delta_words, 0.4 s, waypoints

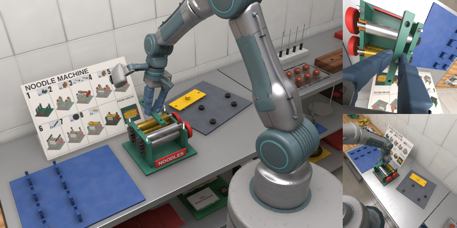R -119 736 1079, -21 97 -11, -84 -23 -49, 17. Base. Camera 928, -3 57 82, 100 5 0

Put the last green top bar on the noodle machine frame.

R right 62 down 6 away 31 ccw 1 close 17 B500500500
